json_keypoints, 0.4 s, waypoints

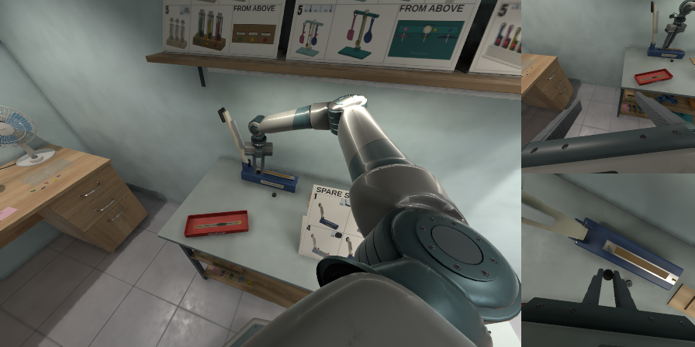R 667 -434 123, 1 0 -100, -61 -80 -1, 24. L 535 385 343, 57 -52 -63, -62 -78 9, 128. Base. Head -36 43. Camera 121 -48 732, 59 -43 -68, -59 -81 0
{"right": {"points": [665.6, -434.5, 242.8, 680.4, -416.6, 123.1, 653.9, -451.4, 122.6]}, "left": {"points": [466.3, 447.5, 419.7, 489.3, 327.2, 350.0, 580.4, 443.1, 337.0]}, "base": [0.0, 0.0, 0.000], "head": [-0.629, 0.751]}

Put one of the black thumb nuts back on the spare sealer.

{"right": {"points": [709.1, -468.4, 245.4, 713.1, -449.4, 125.8, 709.9, -483.2, 125.1]}, "left": {"points": [466.6, 447.3, 419.3, 489.6, 326.9, 349.6, 580.7, 442.9, 336.6]}}
